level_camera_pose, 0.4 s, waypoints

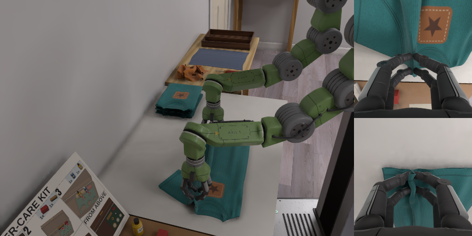R 115 904 1166, 0 100 0, 98 0 -20, 1, tips 18 -9 142, 18 7 141, -18 9 142, -18 -9 142. L 23 862 778, 0 100 0, 95 0 -30, 0, tips 19 7 145, 18 -8 145, -18 -8 145, -18 8 145. Base. Camera 916, -3 57 82, 100 5 0
R529726541500600500598500480001t500500500i500500500m500500500r500500500 L506715445500600500595500470000t500500500i500500500m500500500r500500500 B500500500

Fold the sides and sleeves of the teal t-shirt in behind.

R529727542500600500598500480009t500496503i500506504m500503504r500497503 Lt500471480i500542467m500542467r500459468
